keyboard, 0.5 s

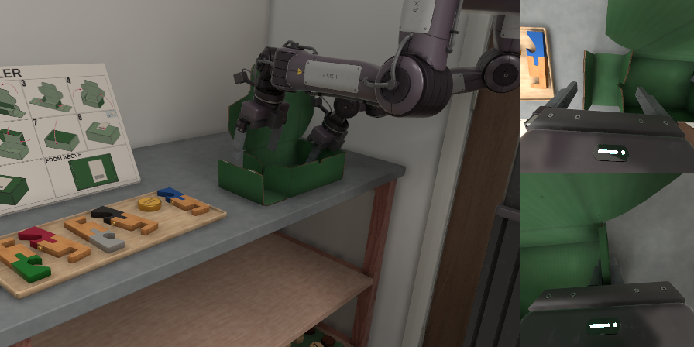R 176 400 1307, -33 90 30, 68 0 74, 9. L 12 312 1087, -15 97 19, 68 -4 73, 110. Base. Camera 422, 2 32 95, 100 -8 0

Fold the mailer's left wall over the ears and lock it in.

R> x9 L> d4 f74 w9 k7 l10
